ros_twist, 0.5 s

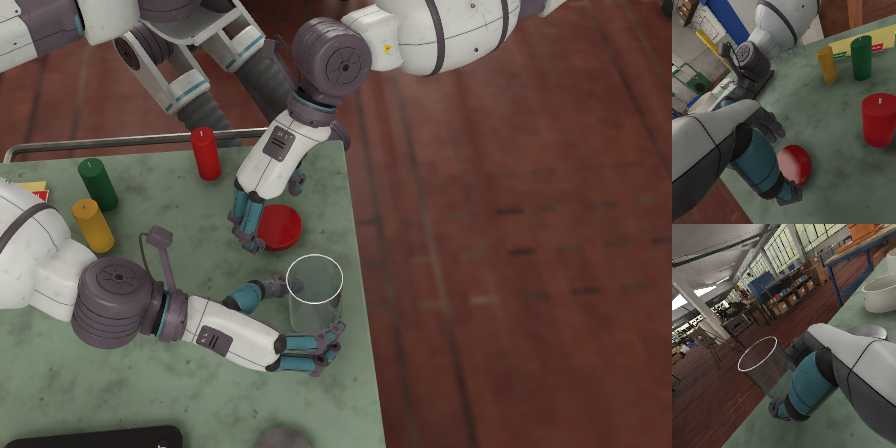R 561 -418 55, 19 86 -47, 98 -21 0, 63, tips 22 17 153, 30 100 155, 6 100 154. L 411 -331 50, -1 0 -100, -8 100 0, 89, tips 21 -3 153, 30 -112 155, 6 -112 154. Camera 833 -713 845, -35 44 -83, 77 63 1

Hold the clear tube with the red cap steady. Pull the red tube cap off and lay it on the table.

right_twist: {linear: {x: 0.000, y: 0.000, z: 0.000}, angular: {x: 0.00, y: 0.00, z: 0.00}}
right_gripper: {position: 0.048}
right_thumb: {thumb_x: 0.000, thumb_y: 0.000, thumb_z: 0.000}
right_index: {index_x: 0.000, index_y: 0.000, index_z: 0.000}
right_middle: {middle_x: 0.000, middle_y: 0.000, middle_z: 0.000}
left_twist: {linear: {x: -0.054, y: 0.008, z: 0.192}, angular: {x: 0.00, y: 0.00, z: -0.25}}
left_gripper: {position: 0.089}
left_thumb: {thumb_x: 0.000, thumb_y: 0.000, thumb_z: 0.000}
left_index: {index_x: 0.000, index_y: 0.000, index_z: 0.000}
left_middle: {middle_x: 0.000, middle_y: 0.000, middle_z: 0.000}
